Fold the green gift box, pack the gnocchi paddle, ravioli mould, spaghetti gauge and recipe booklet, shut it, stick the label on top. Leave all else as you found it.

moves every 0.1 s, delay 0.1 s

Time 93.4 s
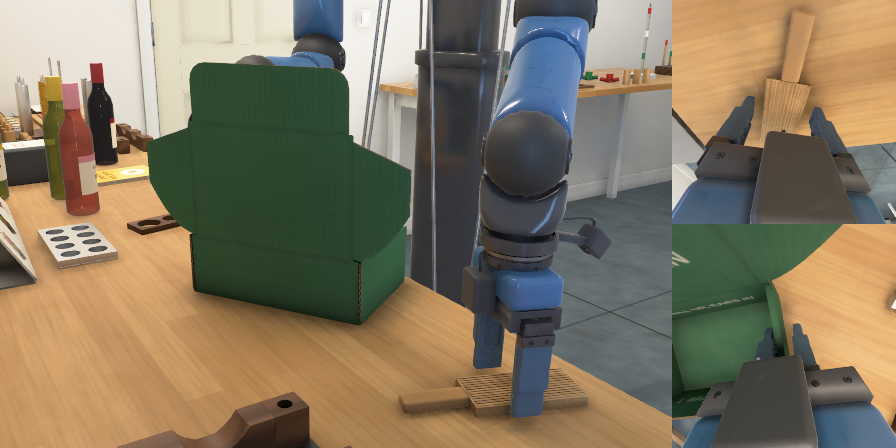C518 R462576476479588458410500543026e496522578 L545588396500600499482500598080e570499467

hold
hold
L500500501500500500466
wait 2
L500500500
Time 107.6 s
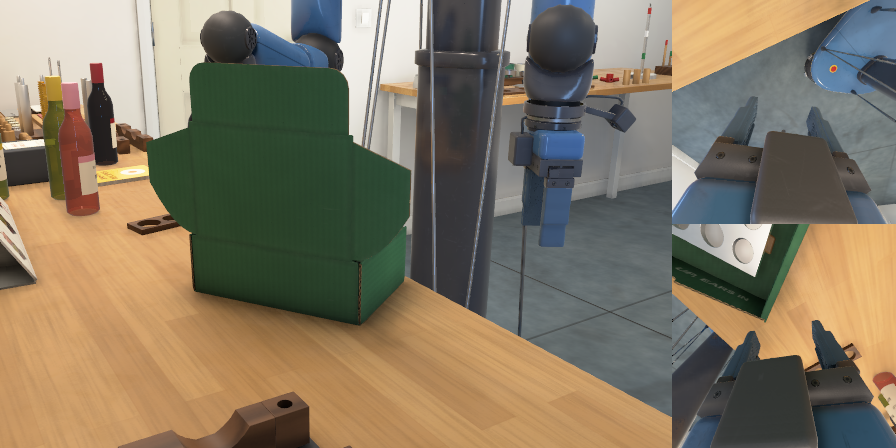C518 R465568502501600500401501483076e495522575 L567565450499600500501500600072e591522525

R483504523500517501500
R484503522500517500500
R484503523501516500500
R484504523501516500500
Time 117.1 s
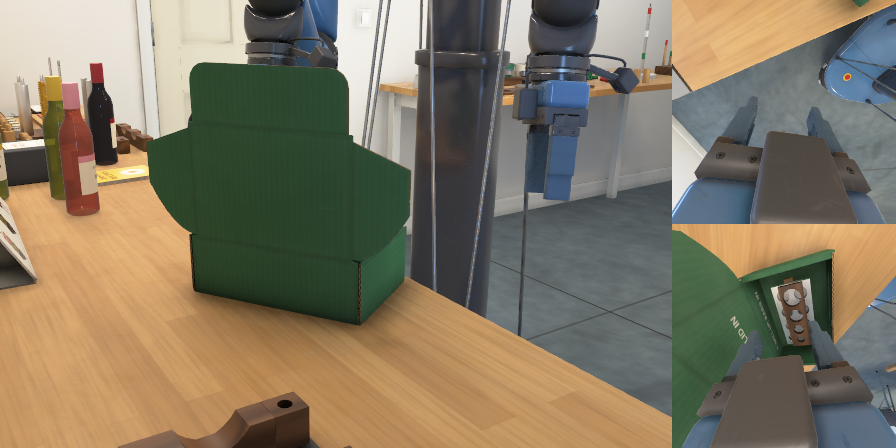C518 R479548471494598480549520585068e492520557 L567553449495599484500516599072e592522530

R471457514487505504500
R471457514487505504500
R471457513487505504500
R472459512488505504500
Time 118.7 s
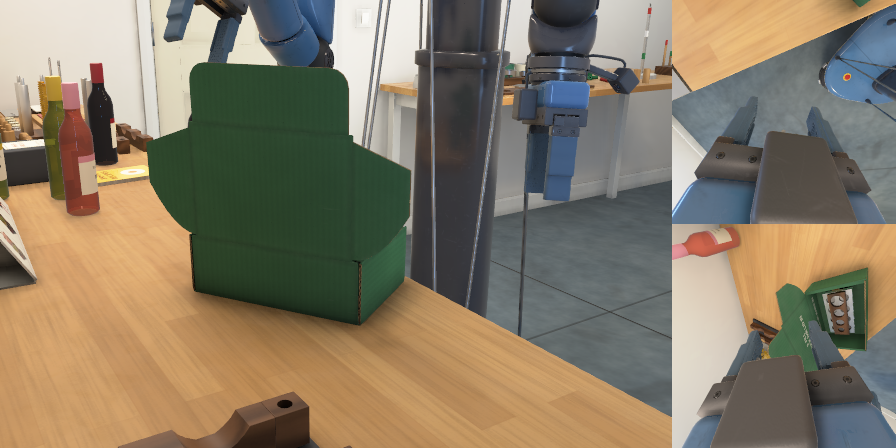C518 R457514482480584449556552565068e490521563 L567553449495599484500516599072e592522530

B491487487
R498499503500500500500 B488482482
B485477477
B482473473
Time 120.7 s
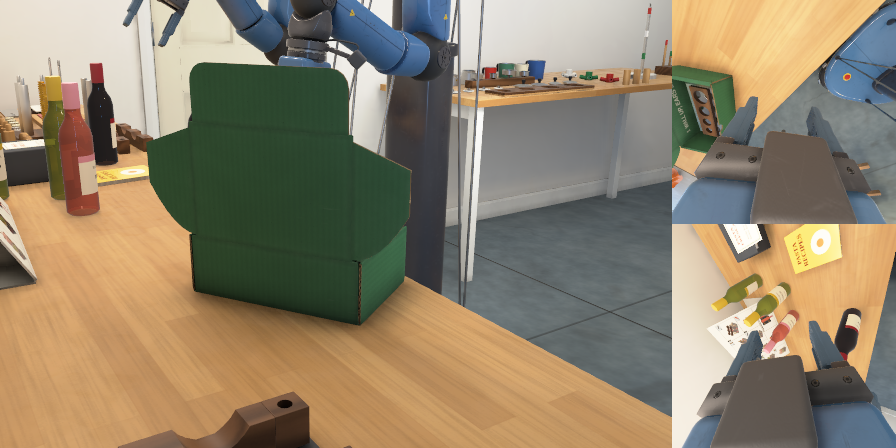C518 R405514618458584465580552531068e473521673 L486552537488599489547516587072e547522596

B491486485
B494491491
B497495496
hold
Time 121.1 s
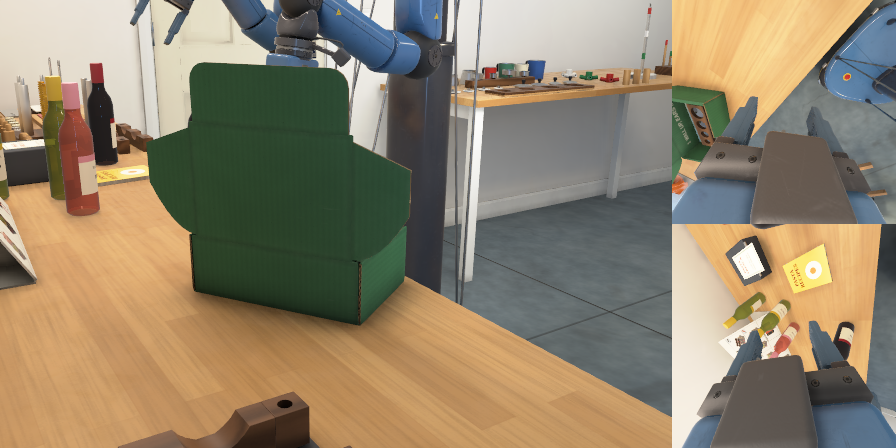C518 R404514632456584467581552527068e475521684 L481552547488599489551516584072e545522603

hold
hold
hold
hold
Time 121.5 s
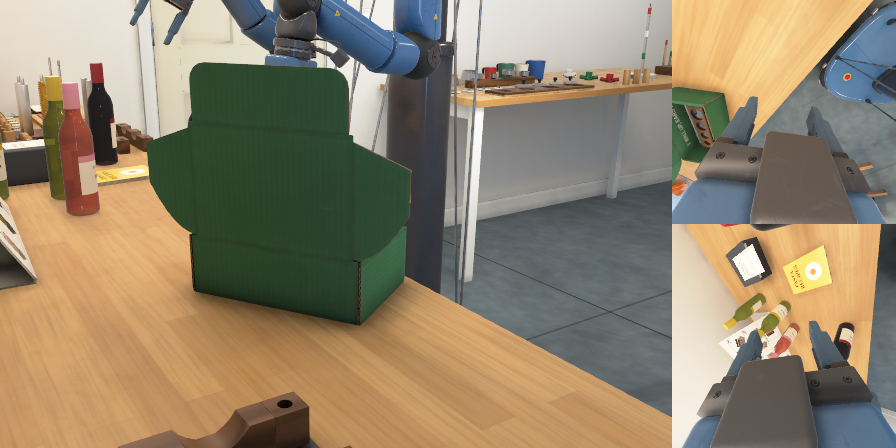C518 R404514632456584468581552527068e475521685 L481553547488599489552515584072e544522603

R496517497503498497526
R492535492507496493500
R490543489508495491500
R489546488509494491500
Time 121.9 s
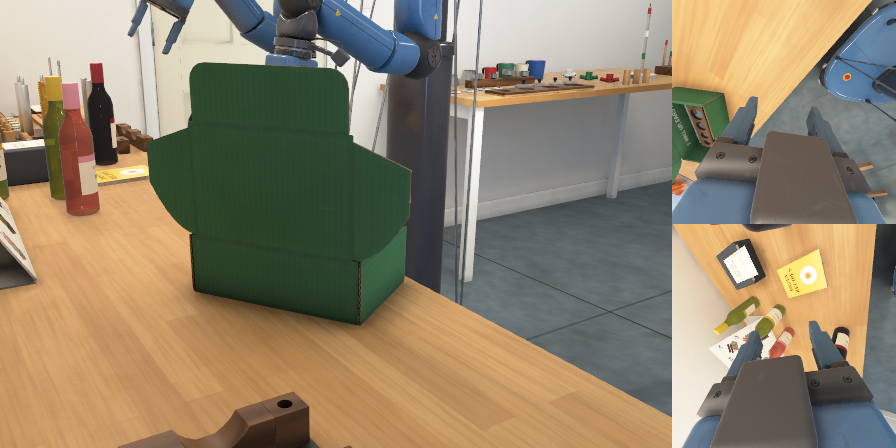C518 R402521631462588471583546532069e474521684 L481552547487599489551516584072e544522603

R488547489509494491500
R489546489509494491500
R490545490509494491500
R490545490509495491500
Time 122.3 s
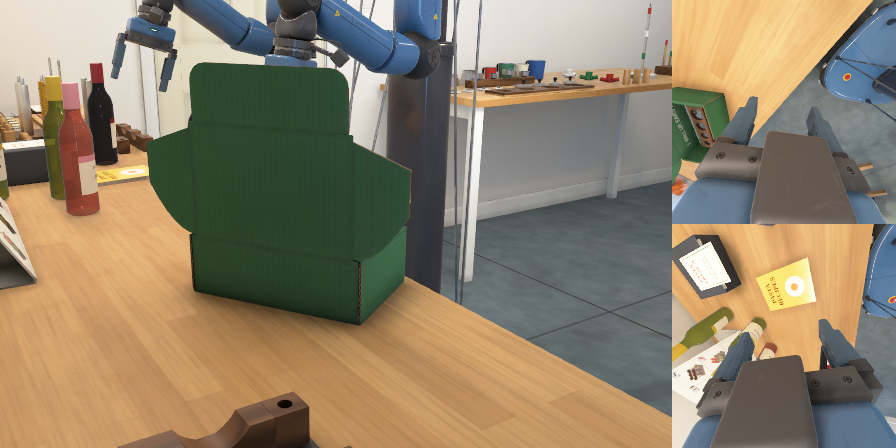C518 R397543626478596481585529545094e468520680 L481553547488599489552516584072e544522603

R489546490509495491500
R489545489508494491500
R490542490508494492500
R491536492507495493500
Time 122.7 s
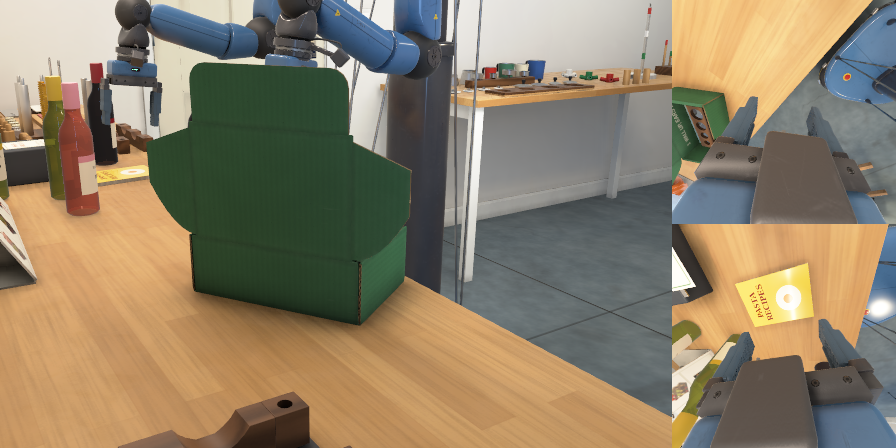C518 R392563621493600493583510555094e459517673 L481552547488599489551516584072e544522603

R495520496504498496500
R499506499
R501500500500500500500
hold
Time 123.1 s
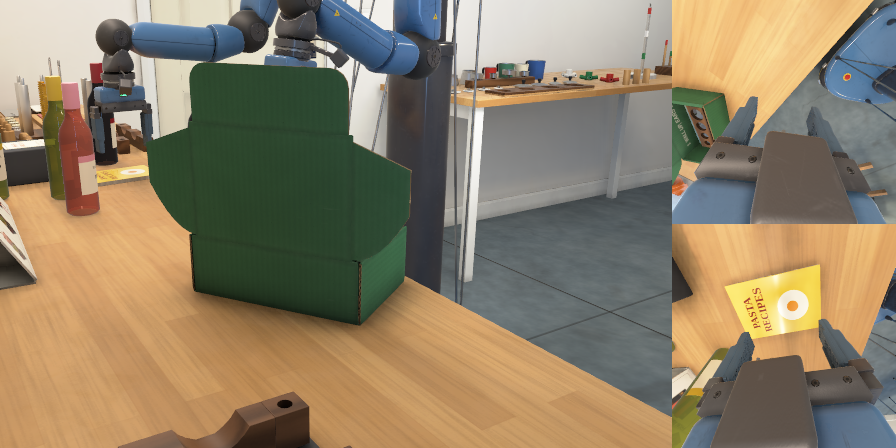C518 R390574618500600500581500559094e453513667 L481553547488599489552515584072e544522603

hold
hold
hold
hold
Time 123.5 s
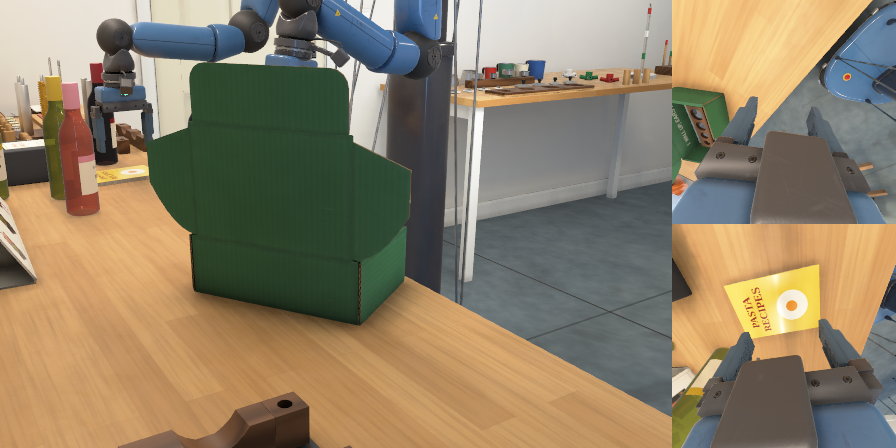C518 R390573619500600500581500559094e453513667 L481552547488599489552516584072e544522603

hold
hold
R500500500
hold
hold
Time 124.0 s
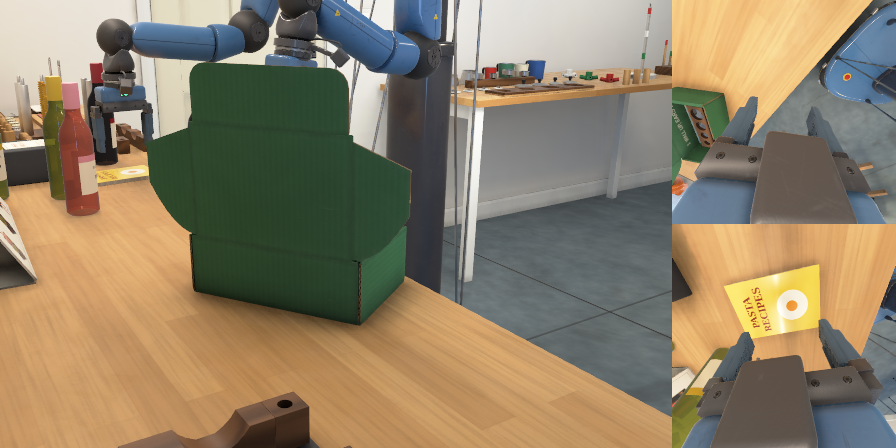C518 R390574619500600500581500559094e453513667 L481552547488599489552516584072e544522603

R493510503500499500500
R488521507
R490524507500499500500
R494523503 L499500503500500500460
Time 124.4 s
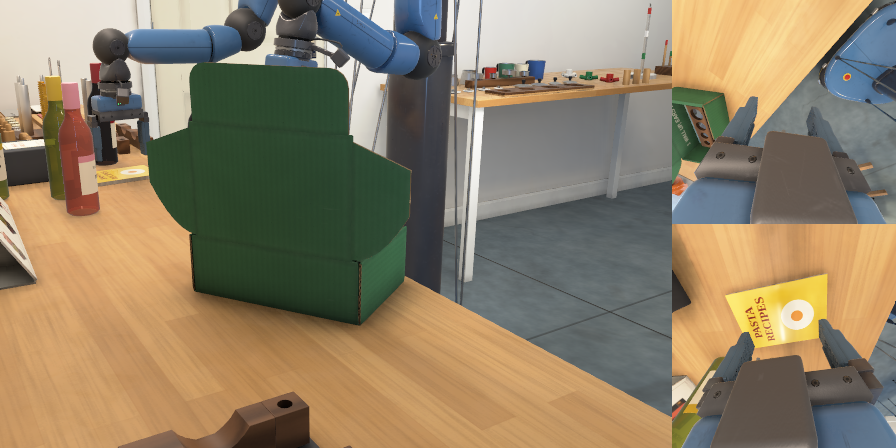C518 R387580620500600500580499560094e451512667 L481552547488599489552516584072e544522603

R497520501 L494501518501498500460
R500517502500499500500 L489502534502496500460
R504509505499493501500 L486503544502495500460
R507503509499486501500 L485503549502494500460
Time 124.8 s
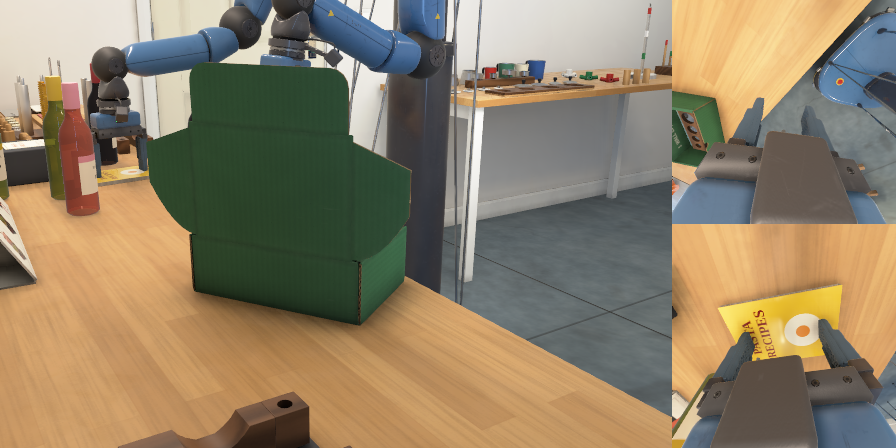C518 R385588621500600500579500562094e449511666 L477553557488599491548514587048e547522604

R510503512500482500500 L484503550503494500460
R509503511500482500500 L483504549503495500500
R509503510500483500500 L482504549503494500500
R509503511500482500500 L481504549503494500500
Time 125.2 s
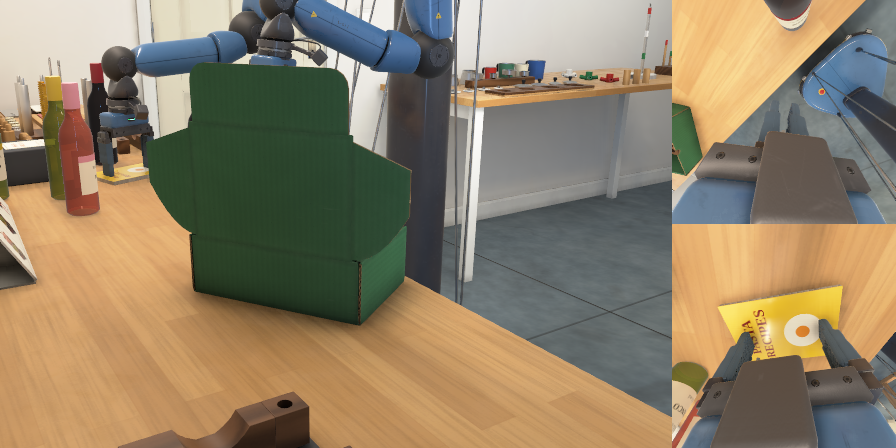C518 R389588626500600500560500580094e453514670 L470555580489599492540512591008e551521603

R510503512500482500500 L479505547504494500500
R510503512500482500500 L475506545504493501500
R510503511500482500500 L470507542504493501500
R509503511500483500500 L464509538504493500500
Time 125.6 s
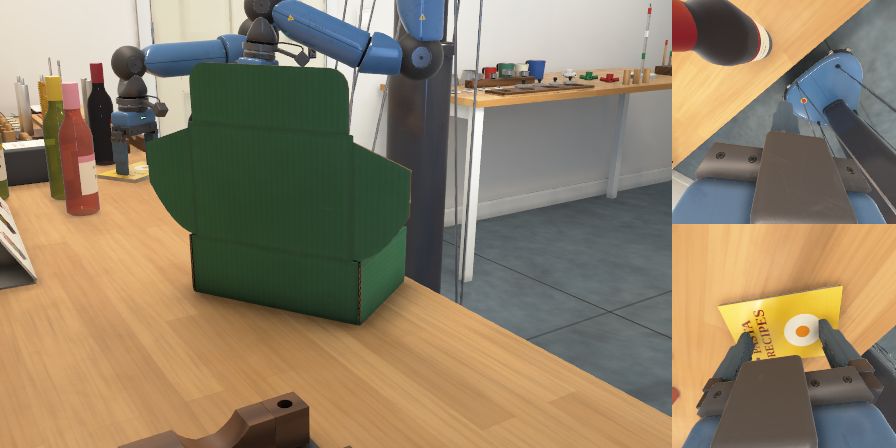C518 R393588630500600500537500593094e458516674 L461557600489599495531508595000e545522599

R509503511500483500500 L459511530504492500500
R509503512500482500500 L455512523504492500500
R510503512500482500500 L452513517504492500500
R510501512500484500460 L451513511504492501500
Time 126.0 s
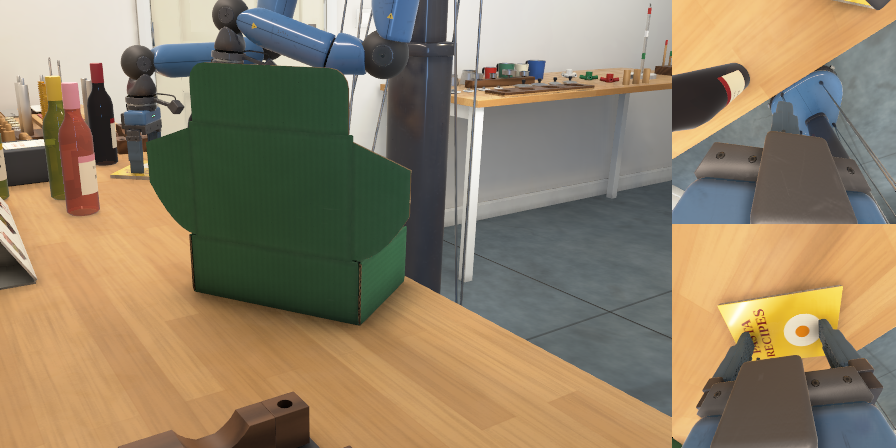C518 R397588635500600500511500599094e463518678 L442562612490600500519502598000e528521601

R507490518499490501460 L450514505504492501500
R504478526498496503460 L449514502504492501500
R503476536497499504500 L450514499503493501500
R504480545497500505500 L451514495503493501500
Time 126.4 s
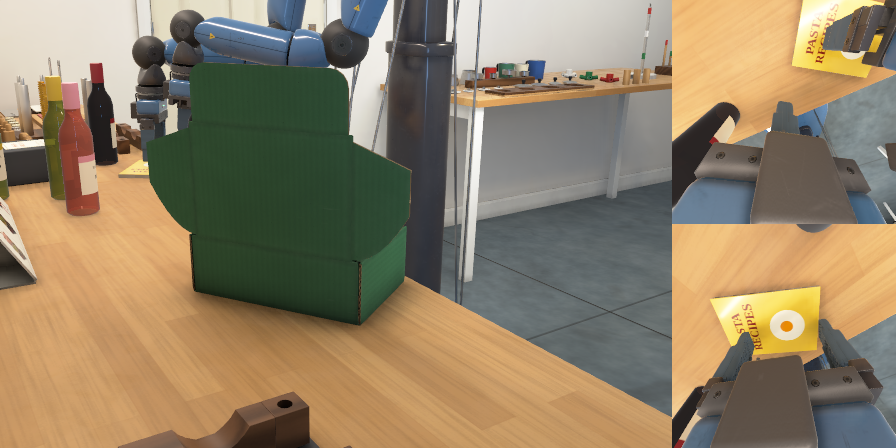C518 R399582645497600497498502600094e470521683 L420569615490599504507497600000e508516603

R504484547497500505500 L455513491503494501500
R504487541497500505460 L462511490502495501500
R503493524499500503460 L477506492
R501498508500500501460
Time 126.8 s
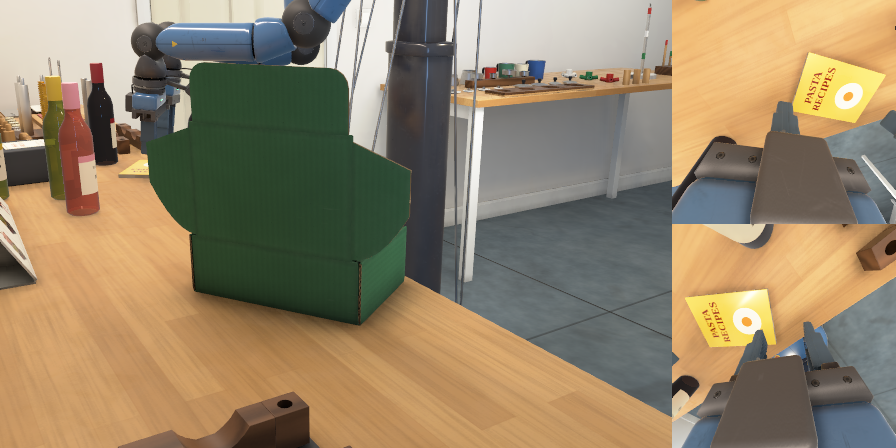C518 R401575663490599492498508600054e482522691 L403575612489599506499494600000e489506603

R500499501501500500460 L499500498
R501499499501500500466
hold
hold
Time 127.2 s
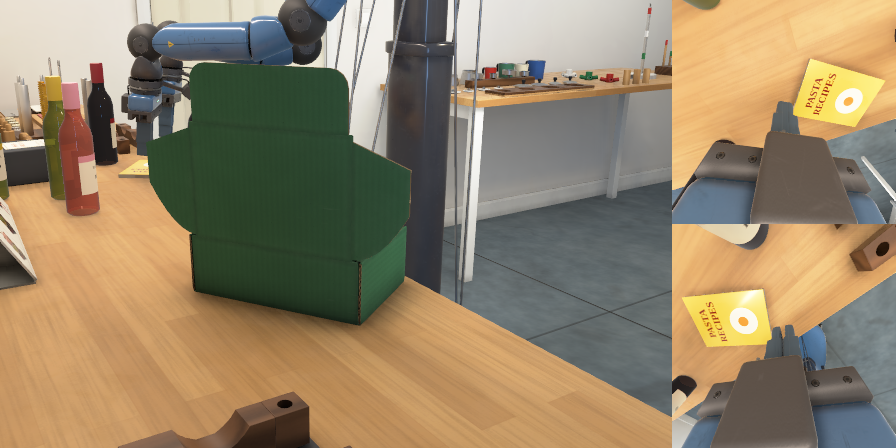C518 R401575663490599493497507600000e483522691 L402575611489599506499494600000e487505603

hold
R497510497500503500500 L493510502500503500500
R495520494500506500500 L486521504500506499500
R496523494500506500500 L486523503501505499500
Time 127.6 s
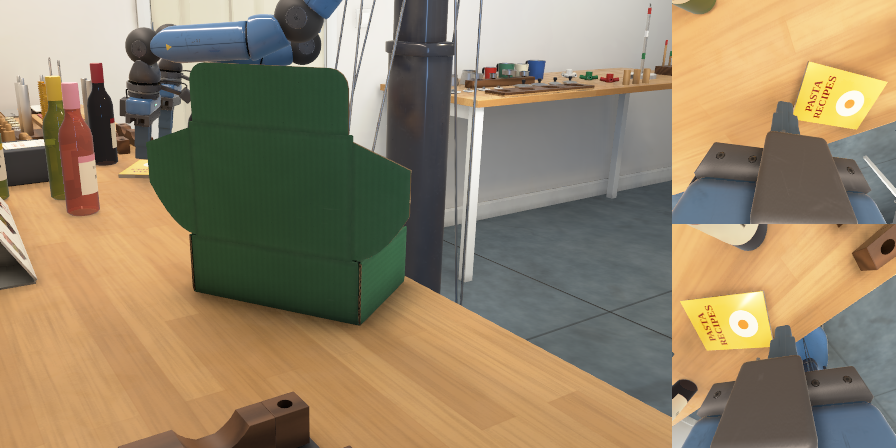C518 R400578663489599493501507600000e483522691 L400578612489599507502494600000e486504603

R496522496 L491522503501503500500
R498520493500501500500 L497520506
R500515490 L501515510
R501508491 L502508510
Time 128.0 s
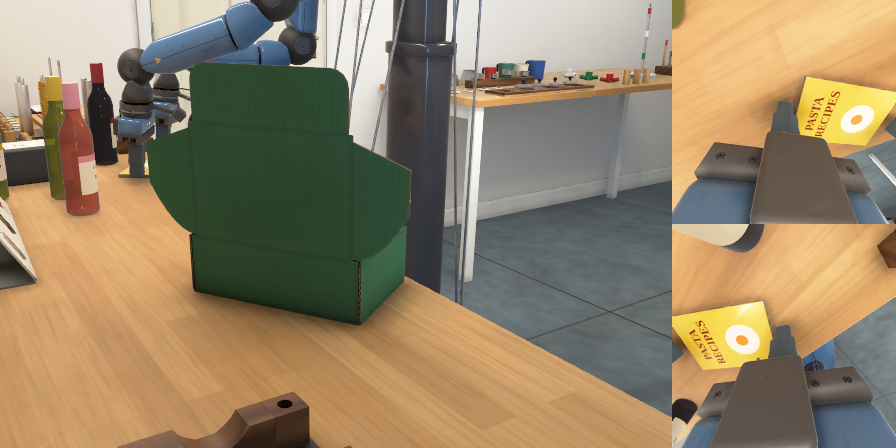C518 R399588660490599494505507600000e481522690 L396588614490599508506493600000e474494604

R500502493 L501502507
L500500503
L500499502500500500500
hold
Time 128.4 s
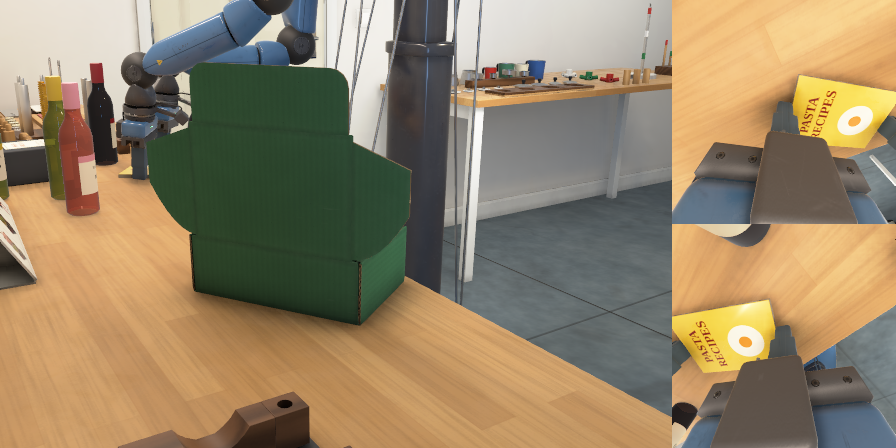C518 R399589658489599494505506600000e479522690 L397589616490599507506493600000e472491606

L500500502
hold
hold
R500489497499500501500 L500489501
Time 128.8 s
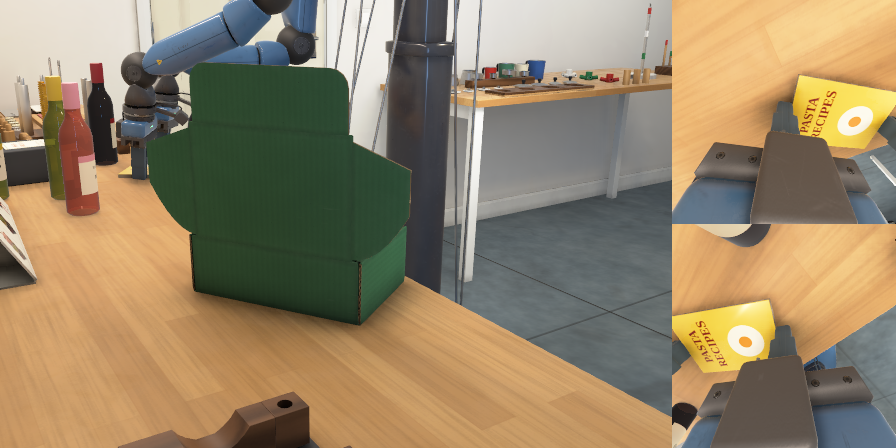C518 R399589658489599494505506600000e479522690 L397589616490599507506494600000e472491606

R500478497 L500479501501500501500
R500473496499500502500 L501474500501500502500
R501467493499500504500 L502467497501500504500
R501461491499500506500 L501461495501500506500
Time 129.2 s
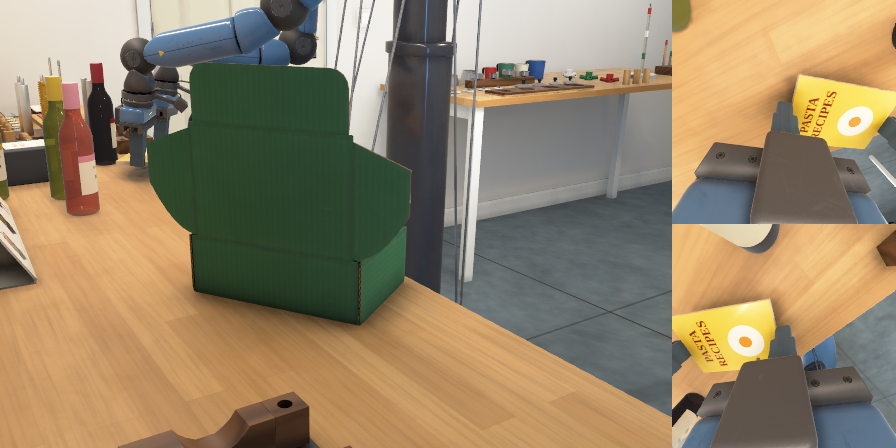C518 R399580657487599494505506600000e480522690 L396580615487599507506494600000e479498605

R501458490500500506500 L501459494501501507500
R500458489500500507500 L501459493501501507500
R499458488499499507500 L501459492501500507500
R500458488499499507500 L501459492502500507500
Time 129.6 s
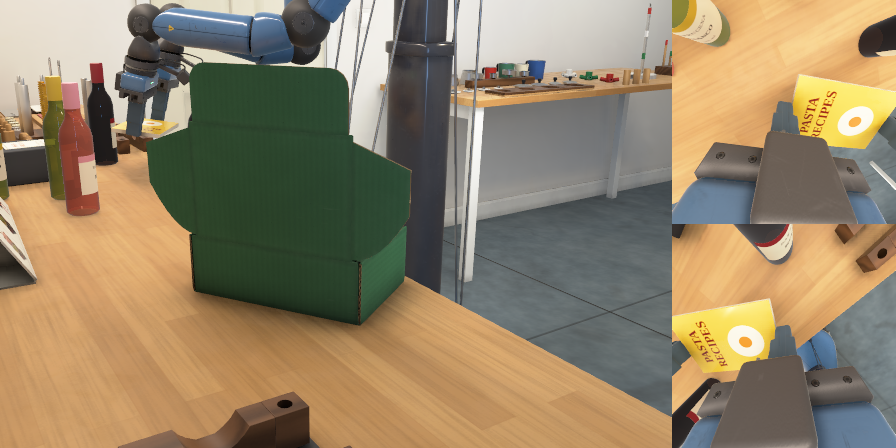C518 R399562653477597495505506600000e483522691 L397562612477597507508494600000e489506603

R500458488499500508500 L501458492502500508500
R500458488500500508500 L501458492501500508500
R500458488500499508500 L502458492501501508500
R500458487499499508500 L501459491501501508500
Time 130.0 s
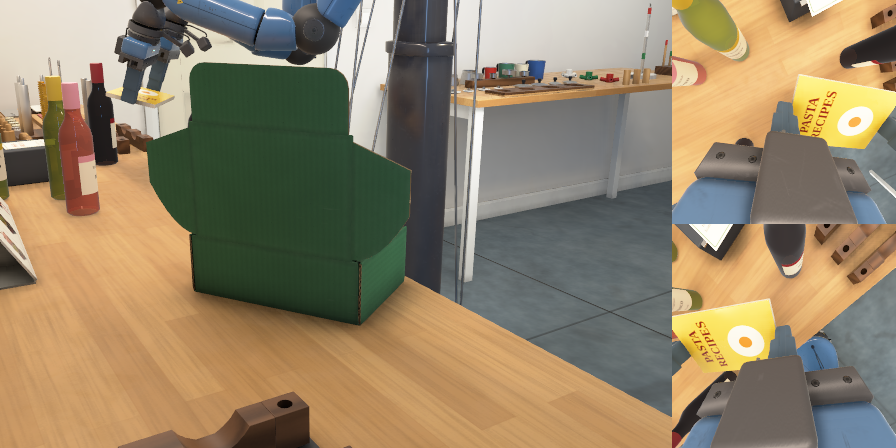C518 R399544648465594496504506600000e481522690 L397544607465594508508495600000e494509601

R501459488499500508500 L501459491502500508500
R501462489500500508500 L501463493502500507500
R500477493 L501478496501501504500
R500491496 L501492500
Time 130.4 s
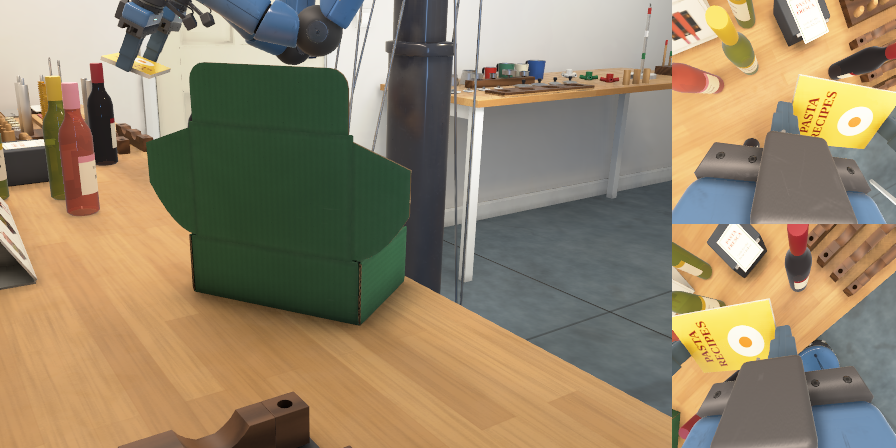C518 R399528644455589497503506600000e478522687 L397528603455589509508494599000e495510599

L501498502
hold
hold
hold
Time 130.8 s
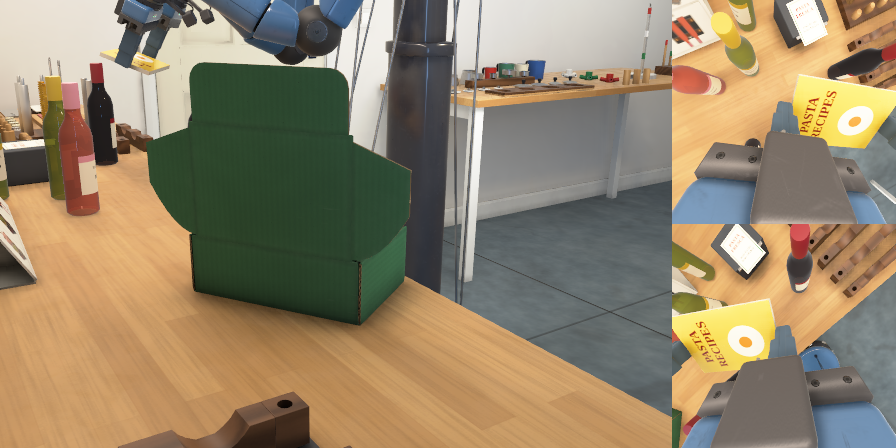C518 R399527644455589497503506600000e477522686 L397527603455589509509494599000e495510599

B501501501
B503503507
B506508519
B510514533
B514520546
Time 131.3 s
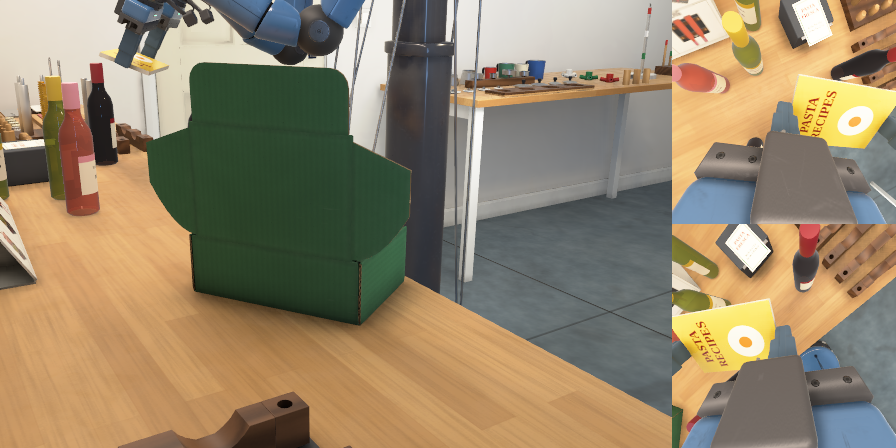C518 R399527639455589495501506600000e476522682 L398527598455589507506495600000e496510596

B517525556
B519529563
B520531568
B521531571
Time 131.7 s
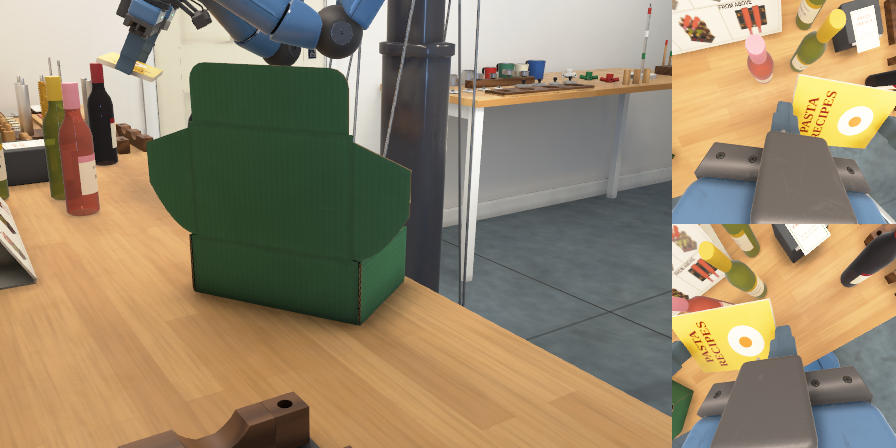C518 R403527604456589488484506599000e472522660 L409527563454589500489494599000e506510578

B521531571
B520530568
B518527562
B515523555
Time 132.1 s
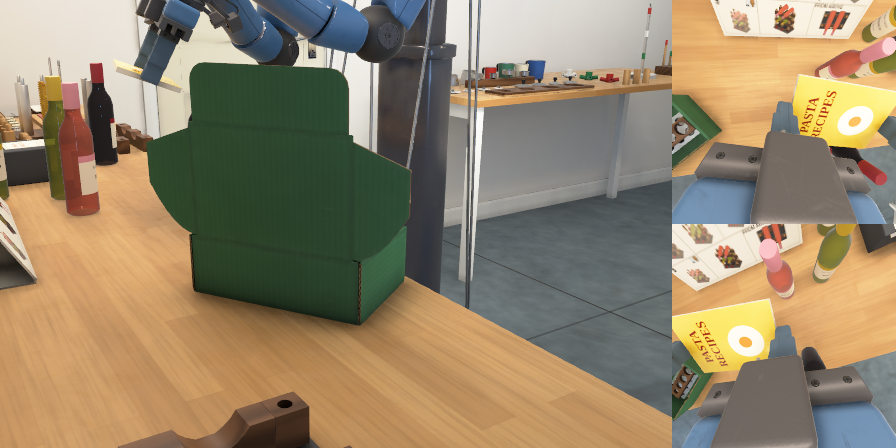C518 R418527561460589479463505593000e472522631 L432527522455589490468494595000e524510558

B513519545
B510514532
B506508519
hold
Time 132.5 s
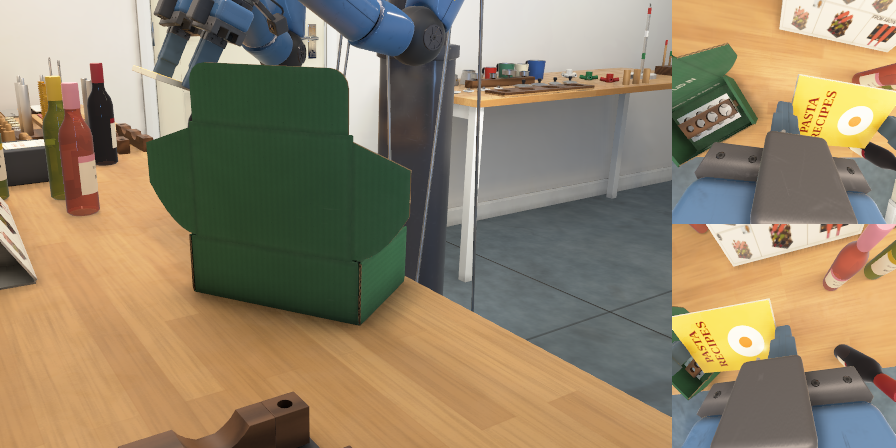C518 R433527535463589473450505587000e476522612 L453527499457589484455494589000e538510548

hold
hold
hold
hold
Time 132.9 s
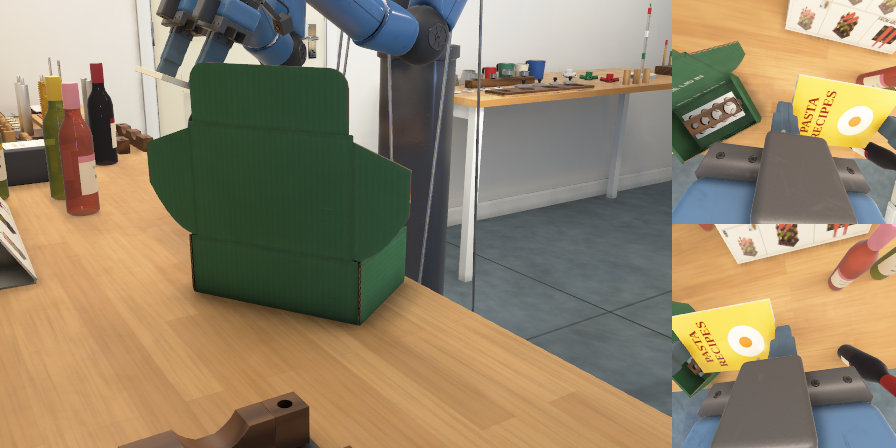C518 R433527534464589473449506586000e476522611 L454527498457589483454494589000e539510547

hold
hold
hold
hold
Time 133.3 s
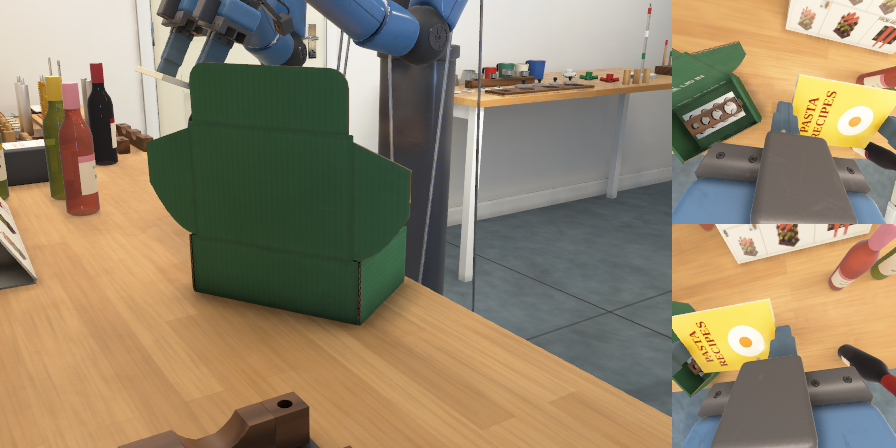C518 R434527533464589473449505586000e476522611 L454527497457589484454494588000e539510547

hold
hold
hold
R511507486501495498500 L516509493502496499500
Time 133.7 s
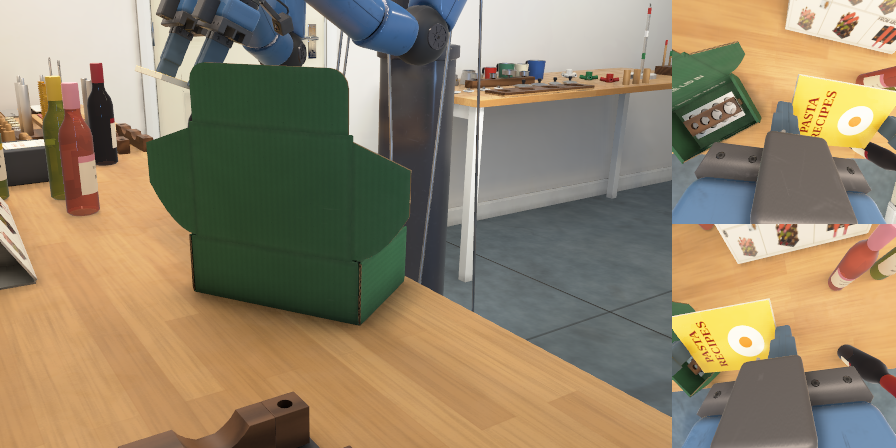C518 R433527534464589473449506586000e476522611 L454527498457589483454494589000e539510547

R521516473503490496500 L531518483504491497500
R526519466504489495500 L538522479506489496500
R528520464504488495500 L539522478506489495500
R528520465504488495500 L539523478506489495500
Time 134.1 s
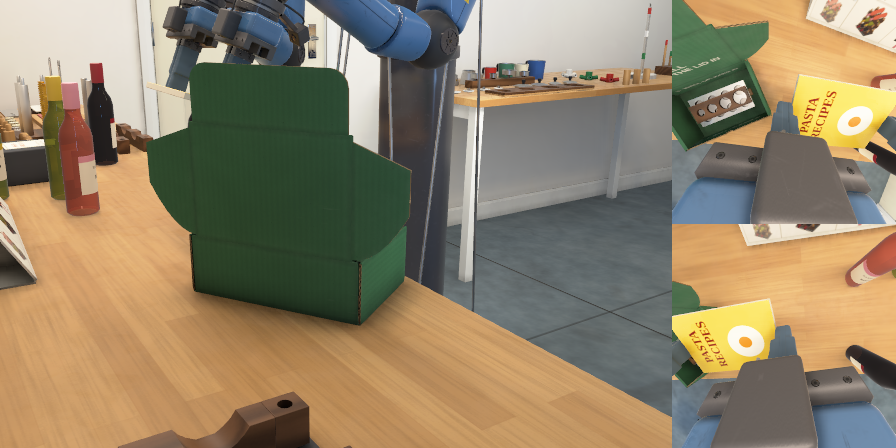C518 R441533525471592473440504580000e476521606 L465533491463591483444492582000e544512546

R528520465504488494500 L538522479506489496500
R528520465504488494500 L538522480506489495500
R528520465505488495500 L538521480506489495500
R528521464505488495500 L537521480505489495500
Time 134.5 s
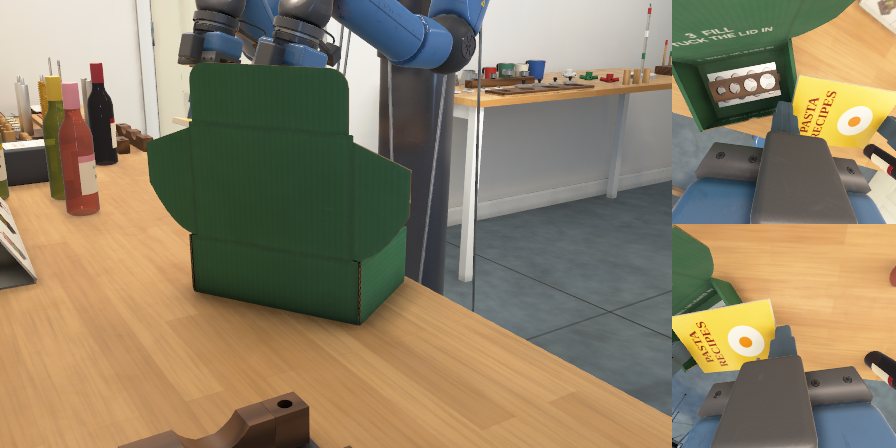C518 R452542509482596476428504569000e475519595 L482544481473595485430491571000e550513544

R529521464504488494500 L537521480505489495500
R530521464504488494500 L537520481506488496500
R529520465504488494500 L536520481506488496500
R529520466504488494500 L534519482505489495500
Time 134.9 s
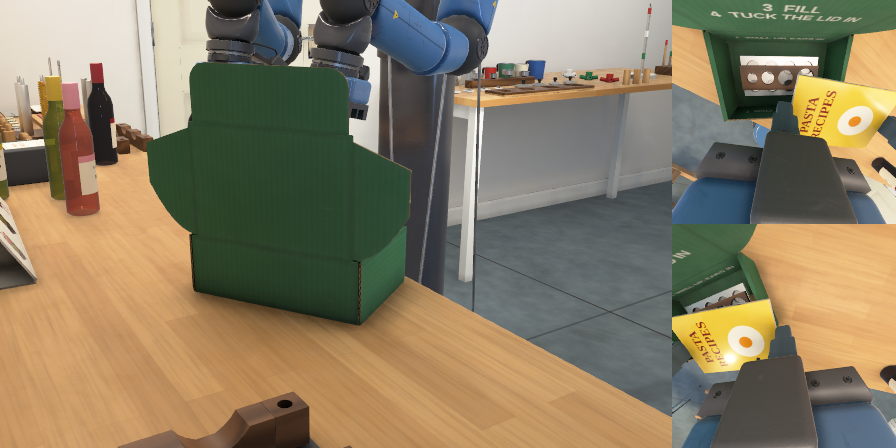C518 R464552494493598483417504555000e476514581 L498553471482598489418491556000e554514541

R526518469503489495500 L531516484504490496500
R517510481501493497500 L518509491503494498500
L505503498
hold
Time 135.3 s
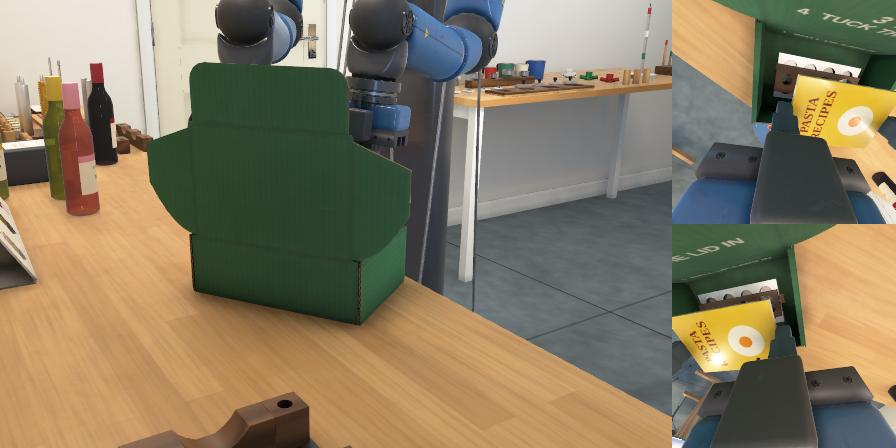C518 R474560482501599488410506543000e477507569 L511560464489599493410493544000e556513537

R501498500499500499500
hold
L499499501
hold
